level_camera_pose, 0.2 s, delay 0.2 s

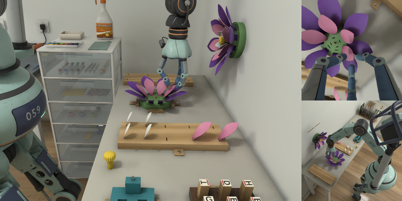R 90 281 717, 1 100 -1, 100 -1 -1, 28, tips 0 -22 146, 19 11 147, -19 11 147. Base. Camera 365, 1 44 90, 100 -3 0
R522570429501600499600499499028t500500500i500500500m500500500 B500500500

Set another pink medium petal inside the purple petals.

R525564420501600499600499499032t500498500i502501500m498501500
